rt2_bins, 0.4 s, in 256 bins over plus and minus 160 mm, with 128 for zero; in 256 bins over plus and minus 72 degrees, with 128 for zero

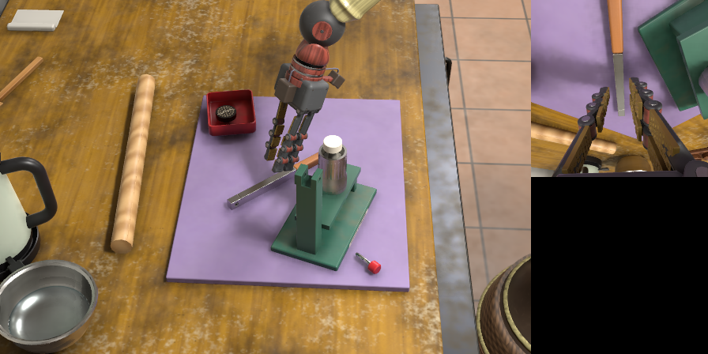R 763 287 83, 27 27 -93, -69 72 1, 29. Camera 576 1534 1224, 12 -72 -69, -99 -14 -3

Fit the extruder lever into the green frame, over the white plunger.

0 127 128 123 128 128 128 198
